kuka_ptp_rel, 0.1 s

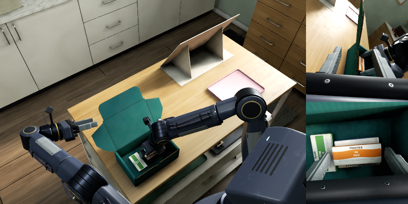R joints -21 36 25 101 -48 57 65, 439 26 909, 27 2 -96, 9 -100 0, 99. L joints 11 50 -17 44 67 111 -69, 591 212 1064, -6 -98 -21, -80 -8 59, 56. Torso joints 428. Base. Camera -51 311 1928, 54 -32 -77, -52 -86 0

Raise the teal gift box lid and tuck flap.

R: PTP_REL {A1 -0.06, A2 -1.98, A3 1.00, A4 -1.21, A5 2.04, A6 2.64, A7 -1.88}
L: PTP_REL {A1 -1.00, A2 -1.06, A3 0.06, A4 2.86, A5 -0.34, A6 -1.36, A7 -1.53}
L: GRIP(50.6)
